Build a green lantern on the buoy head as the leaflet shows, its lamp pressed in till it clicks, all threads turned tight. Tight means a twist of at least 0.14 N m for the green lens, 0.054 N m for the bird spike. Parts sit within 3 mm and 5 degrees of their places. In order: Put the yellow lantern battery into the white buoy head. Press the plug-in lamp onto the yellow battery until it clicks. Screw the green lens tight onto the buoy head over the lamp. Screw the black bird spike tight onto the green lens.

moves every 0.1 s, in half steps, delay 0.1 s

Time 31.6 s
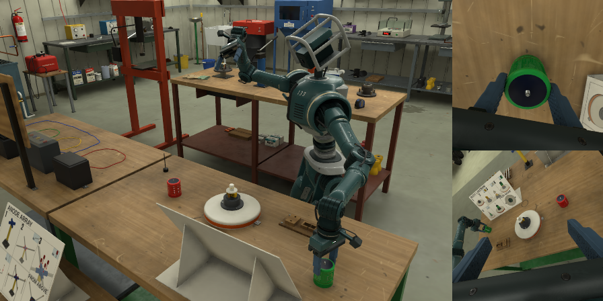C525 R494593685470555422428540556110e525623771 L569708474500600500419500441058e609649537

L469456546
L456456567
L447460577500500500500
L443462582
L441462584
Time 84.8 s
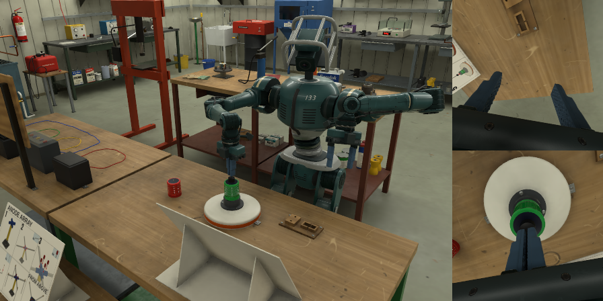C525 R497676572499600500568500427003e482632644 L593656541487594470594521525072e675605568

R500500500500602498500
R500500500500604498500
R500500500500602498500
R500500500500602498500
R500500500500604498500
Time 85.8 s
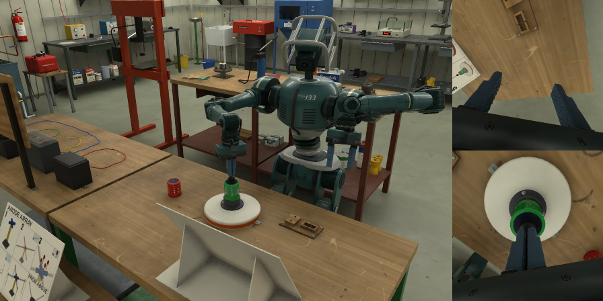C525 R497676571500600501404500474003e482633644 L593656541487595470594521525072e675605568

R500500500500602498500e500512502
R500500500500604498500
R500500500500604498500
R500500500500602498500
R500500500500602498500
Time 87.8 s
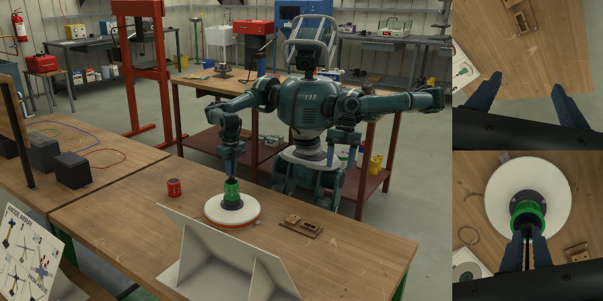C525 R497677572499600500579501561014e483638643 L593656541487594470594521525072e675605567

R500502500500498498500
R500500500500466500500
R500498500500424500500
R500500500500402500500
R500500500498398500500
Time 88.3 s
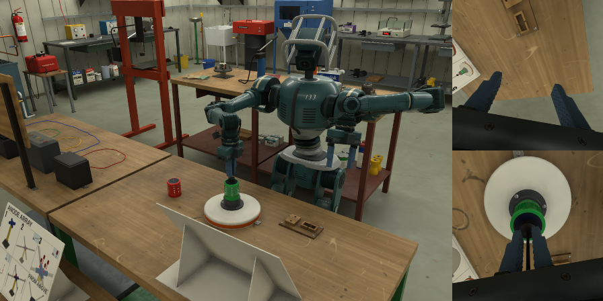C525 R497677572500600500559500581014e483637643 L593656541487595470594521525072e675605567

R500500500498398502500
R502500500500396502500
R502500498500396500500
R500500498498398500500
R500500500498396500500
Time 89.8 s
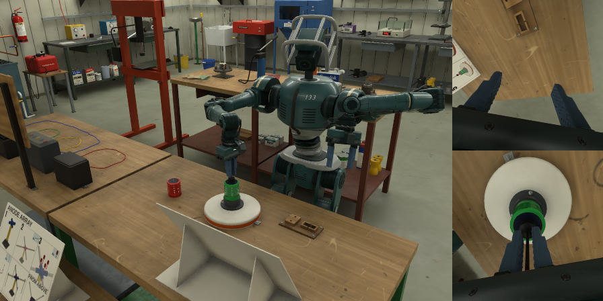C525 R497677572500600500433500426014e482634644 L593656541487594470594521525072e675605567

R500500500498398500500
R500500500500396502500
R500500500500398502500
R500500500500398500500
R500500500500398500500
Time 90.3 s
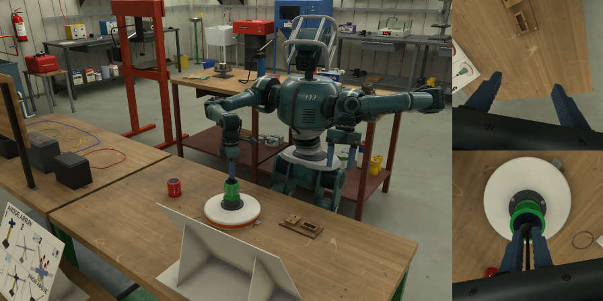C525 R497677572500600500524500403014e482633644 L593656541487595470594521525072e675605567

R500500500500398500500
R500500500498396500500
R500500500498396500500
R500500500500398500500
R500500500500434500500
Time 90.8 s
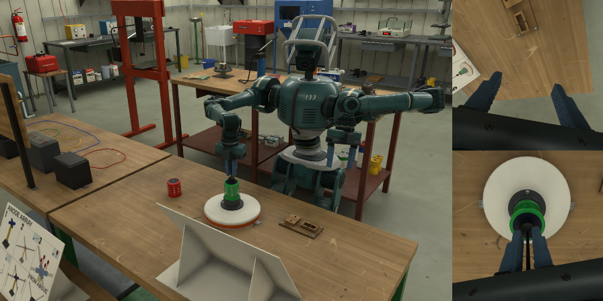C525 R497677572500600500594500467014e482632644 L593656541487595470594521525072e675605567

R500500500500476502500
hold
R500500500500500500500
hold
R500500500500500500486
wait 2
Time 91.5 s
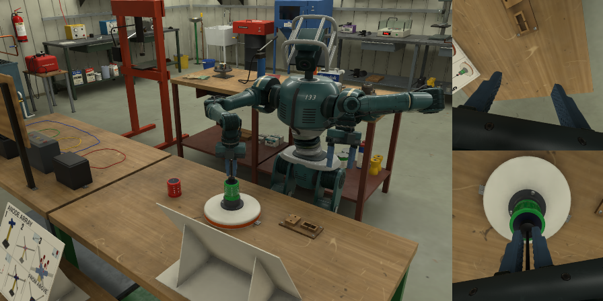C525 R497677571500600500599500487014e482632644 L593656541487595470594521525072e675605567

hold
R500500500500504500500
R500500500500536498500
R500500500500576498500
R500500500500598498500
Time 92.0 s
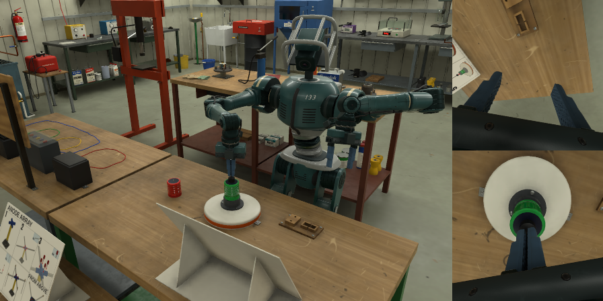C525 R497677572500600500597500476003e482632644 L593656541487595470594521525072e675605567

R500500500500602498500
R500500500500604498500
R500500500500604498500
R500500500500604498500
R500500500500602498500e502510498
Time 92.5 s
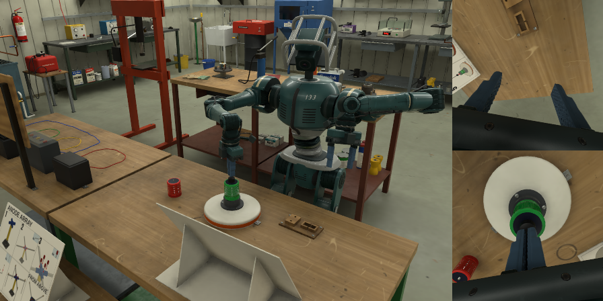C525 R497677572499600500536500407003e482632644 L593656541487595470594521525072e675605567

R500500500500604498500
R500500500500602498500
R500500500500602498500
R500500500498602498500
R500500500498602498500
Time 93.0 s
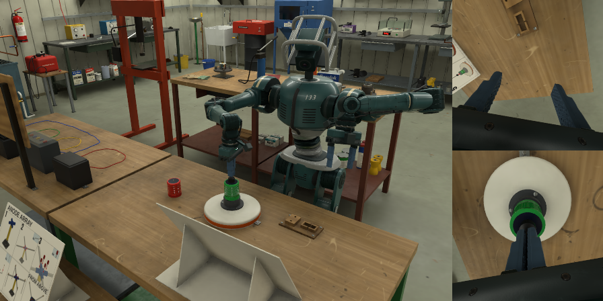C525 R497677572499600501442500418003e483633643 L593656541487595470594521525072e675605567

R500500500498604498500
R500500500498604498500
R500500500498604498500
R500500500498602498500
R500500500498604498500
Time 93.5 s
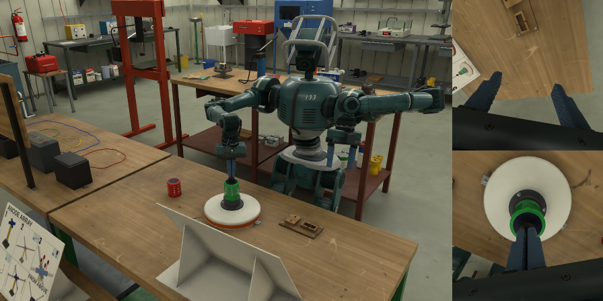C525 R497677572500600501400500502003e483634643 L593656541487595470594521525072e675605567

R500500500498604498500
R500500500498602498500
R500500500498602500500
R500500500500604500500
R500500500500604500500
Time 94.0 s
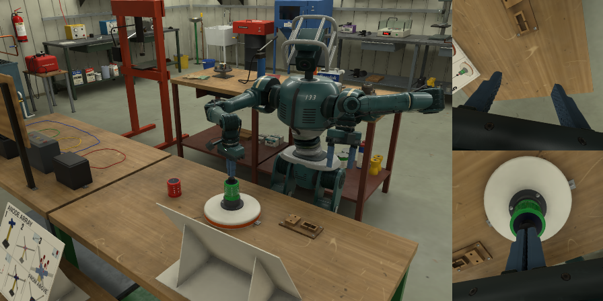C525 R497677572500600501438500578003e483635643 L593656541487595470594521525072e675605567

R500500500500604500500e502514500
R500500500500604500500
R500500500500604500500
R500500500500602498500
R500500500500600500500
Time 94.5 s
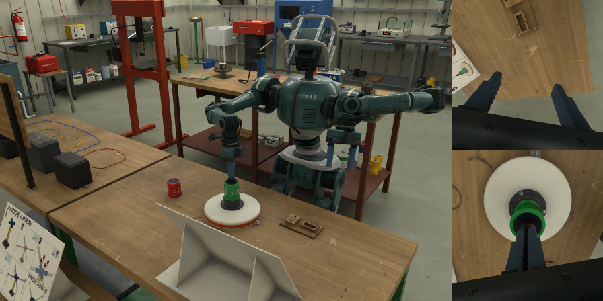C525 R497677572500600500531500595003e483638643 L593656541487594470594521525072e675605567

R500500500500568500500
R498500500500528498500
hold
hold
hold
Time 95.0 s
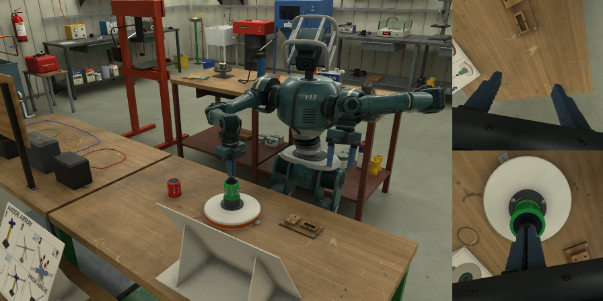C525 R497677572500600500580500561003e483639643 L594656541487595470594521525072e675605567

hold
R500500500500500500511
hold
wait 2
R500500500500482500500
R500500500498442500500
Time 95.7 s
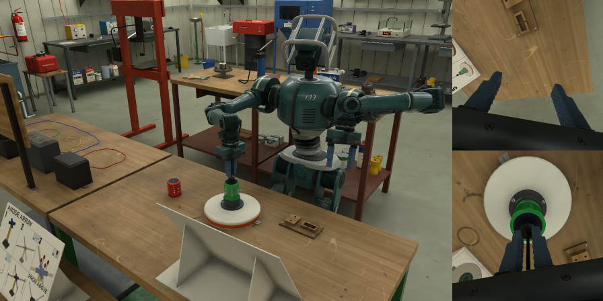C525 R497677572500600500580500560014e483639643 L593656541487595470594521525072e675605567

R500500500498410500500
R500500500500400500500
R500500500500398500500
R502500500500398502500
R500500500498398502500
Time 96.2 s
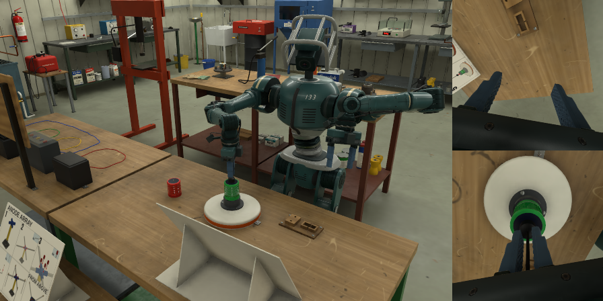C525 R497677572501600500514500599014e483637644 L593656541487595470594521525072e675605567

R500500500498398500500
R500500500500396500500
R500500500500396500500
R500500500500396500500
R500500500498398500500
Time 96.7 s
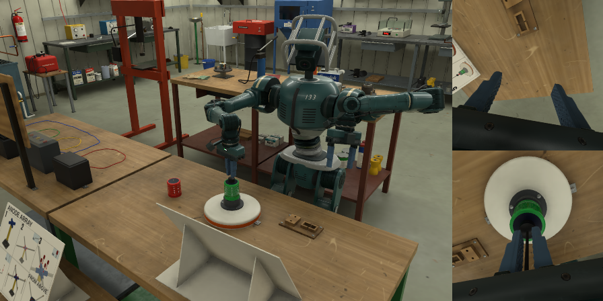C525 R497677572500600500425500567014e482635644 L593656541487595470594521525072e675605567

R502500500498396500500
R500500500500398502500
R500500500500396502500
R500500500498396500500
R500500500498396500500
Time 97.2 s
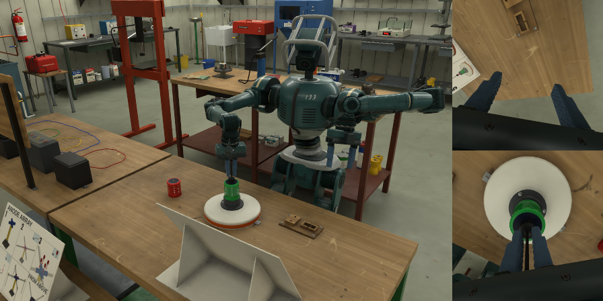C525 R497677572500600501401500485014e482634644 L593656541487595470594521525072e675605567

R500500500500398500500
R500500500500398500500
R500500500500396500500
R500500500500396500500
R500500500498396500500
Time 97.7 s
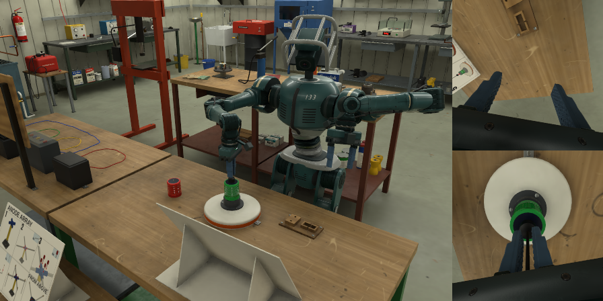C525 R497677572500600500467500406014e482633644 L593656541487595470594521525072e675605567

R500500500498396500500
R500500500500398502500
R500500500500398502500
R500500500500398500500
R500500500500398500500
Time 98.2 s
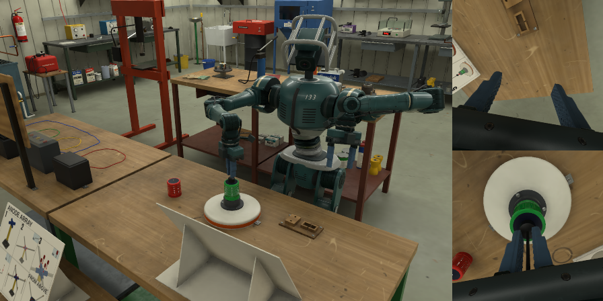C525 R497677572500600500552500415014e482632644 L593656541487595470594521525072e675605567

R500500500498398500500
R500500500498414500500
R498500500500454500500
hold
hold
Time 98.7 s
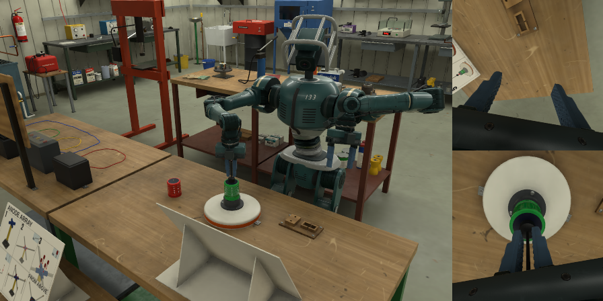C525 R497677572500600500599500486014e482632644 L593656541487594470594521525072e675605567

R500500500500500500486
hold
hold
hold
R500500500500504500500
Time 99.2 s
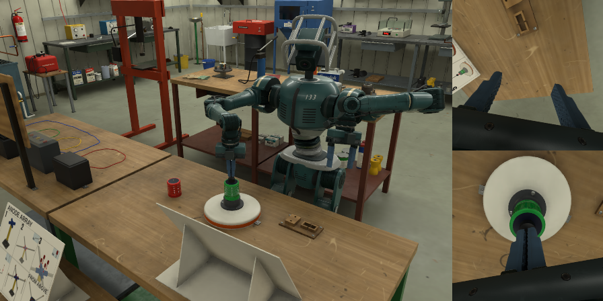C525 R497677571500600500599500487003e482632644 L594656541487594470594521525072e675605567

R500500500500538500500
R500500500500580498500
R500500500500602498500
R500500500500606498500e502512500
R500500500500608498500
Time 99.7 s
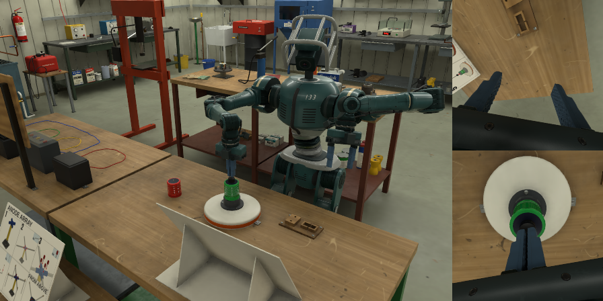C525 R497677572499600500581501441003e482632644 L593656541487595470594521525072e675605567

R500500500500608498500
R500500500500608498500
R500500500500608498500
R500500500500606498500
R500500500500608498500
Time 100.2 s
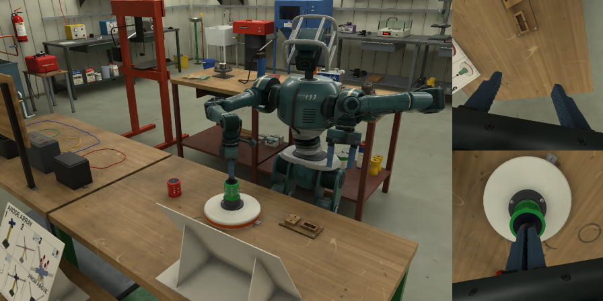C525 R497677572499600500491500400003e482633644 L593656541487595470594521525072e675605567

R500500500500608498500
R500500500500608498500
R500500500498608498500
R500500500498608498500
R500500500498608498500
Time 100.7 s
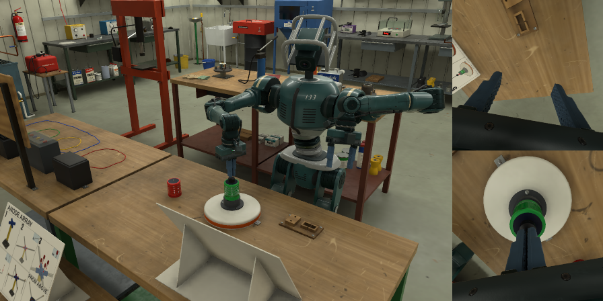C525 R497677572499600501410500456003e482634644 L593656541487595470594521525072e675605567

R500500500498608498500
R500500500498606498500
R500500500498606498500
R500500500498608498500
R500500500500606498500
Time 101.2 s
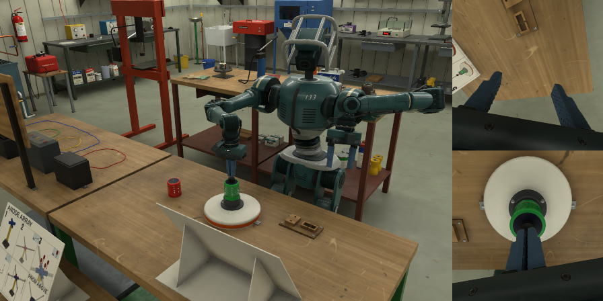C525 R497677572500600501411499545003e483635643 L593656541487595470594521525072e675605567

R500500500500572500500
R500500500498528500500
hold
hold
R500500500498500500533
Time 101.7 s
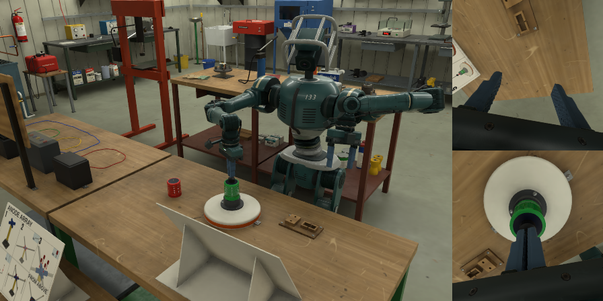C525 R497677572500600501454499589003e483636643 L593656541487595470594521525072e675605567

hold
hold
hold
hold
hold
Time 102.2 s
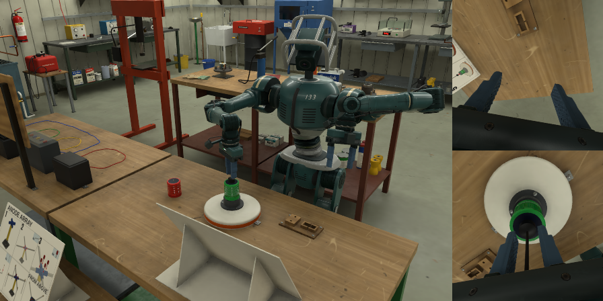C525 R497677572500600500454500589035e482636644 L593656541487595470594521525072e675605567

R500500500500498500500
R500500500500466500500
R500500500500426500500
R498500500500404500500
R500500500498402500500
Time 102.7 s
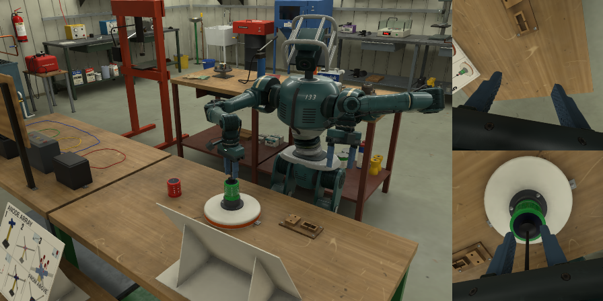C525 R497677572500600500432500573036e482636644 L593656541487595470594521525072e675605567

R500500498484418505500
R500498498466440506500
R498500498458454505500
R500500498456456505500
R502506498462464504500
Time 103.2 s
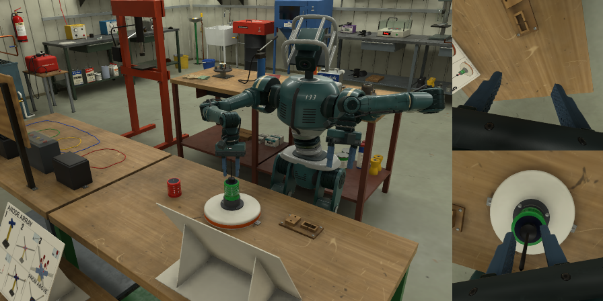C525 R497677571500598479401502512036e476638653 L593656541487595470594521525072e675605567

R502512500472474502500
R500516500486486501500
R500520500496496500500
R502514500
R500506502
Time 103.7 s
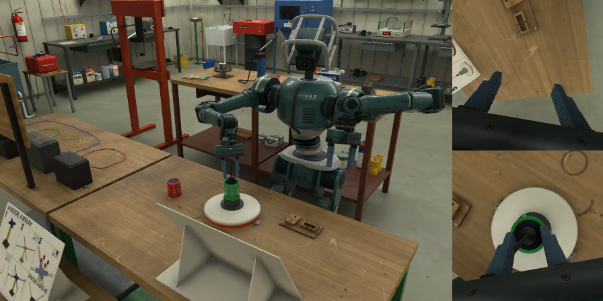C525 R497681571504591459400500490036e471644663 L593656541487595470594521525072e675605567

hold
hold
R500500500500500500496
hold
R500500500500500500496
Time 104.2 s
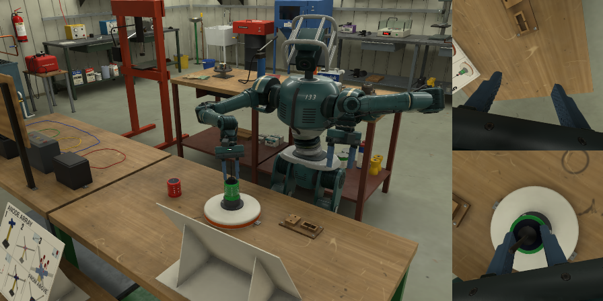C525 R497682571504591460400500490034e471644663 L593656541487595470594521525072e675605567

hold
R500500500500500500496
hold
R500500500500500500496
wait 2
R500500500500512500500
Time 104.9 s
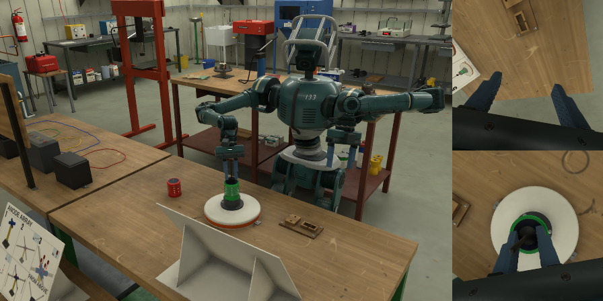C525 R497682571504591460400500490025e471644663 L593656541487595470594521525072e675605567

R500500500500528500500
R500500500500536500500
R500500500500538500500
R500500500500538500500
R498500500500538498500
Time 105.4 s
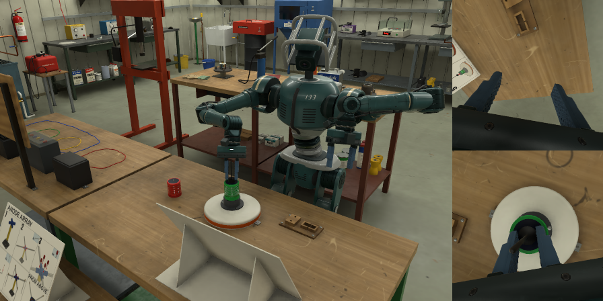C525 R497682571495591459401500511025e471644661 L593656541487595470594521525072e675605567

R498500500500538498500
R498500500500538500500
R498500500500534500500
R498500500500528498500
R500500500500520500500
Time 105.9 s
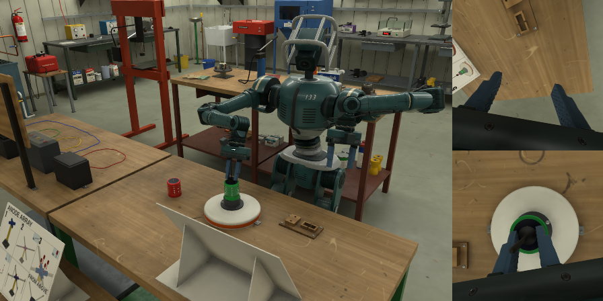C525 R497682571480591464412500548025e474643657 L593656541487595470594521525072e675605567

R500500498500512500500
R498500500500506500500
R498500500500502500506
hold
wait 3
R500500500500514500500
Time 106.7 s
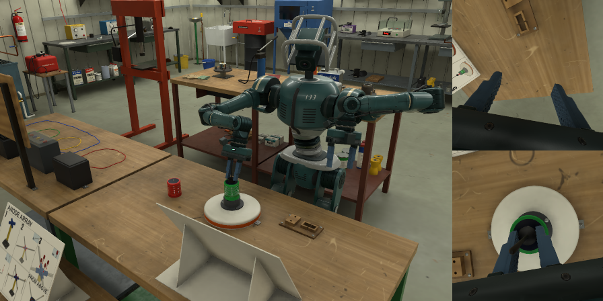C525 R497682571477591466417500556025e475643655 L594656541487594470594521525072e675605567

R498502500500526500500
R498502500500520500500
hold
hold
R498500498500502500519
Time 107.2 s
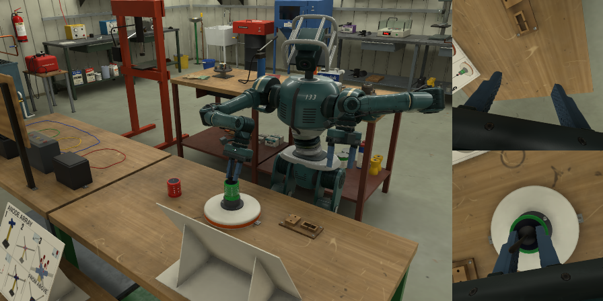C525 R497682571473591469425500566025e476643653 L594656541487594470594521525072e675605567

hold
hold
hold
R504498504
R513488515
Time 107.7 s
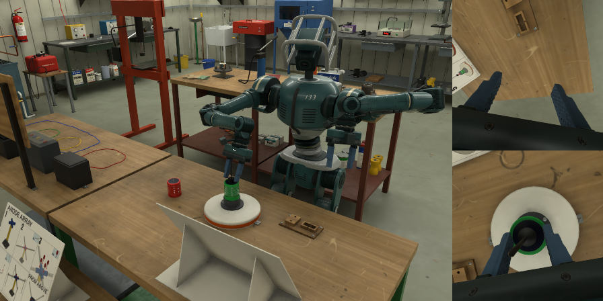C525 R496682571473591469426500567044e476643653 L593656541487595470594521525072e675605567

R526472528
R541458544500498496500
R551454555499498490500
R554456559499498484500
R554460557499496480500
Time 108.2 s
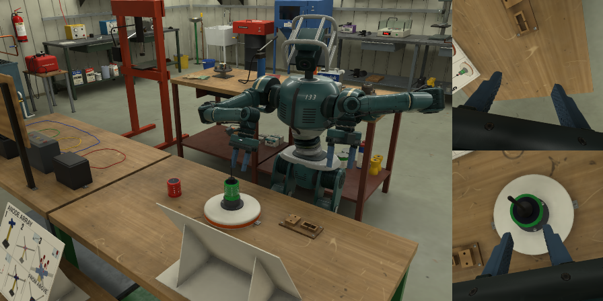C525 R505673580476592468425503566044e474641655 L593656541487595470594521525072e675605567

R549464549499496482500e487482519
R541472542499498484500e489474517
R532478532501498488500
R524484525502498492500
R513490513500498496500
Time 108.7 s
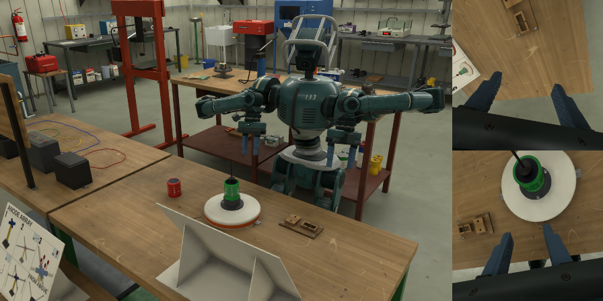C525 R517664593491594467425515564044e471637660 L593656541487594470594521525072e675605567

hold
hold
hold
hold
hold
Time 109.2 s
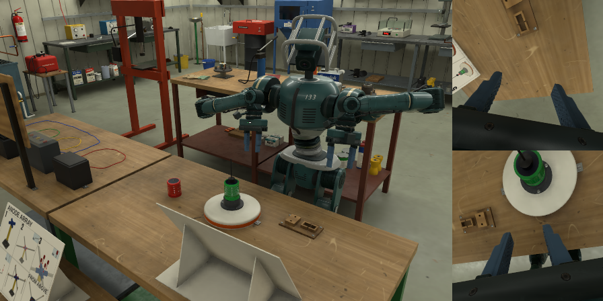C525 R519663594493594466424517563044e471637660 L593656541487595470594521525072e675605567

hold
hold
hold
hold
hold
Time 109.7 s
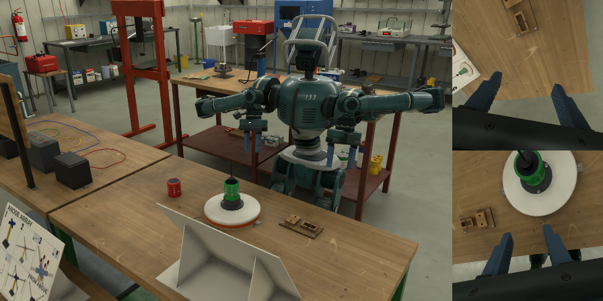C525 R519663594493594466424517563044e471637660 L593656541487595470594521525072e675605567

done
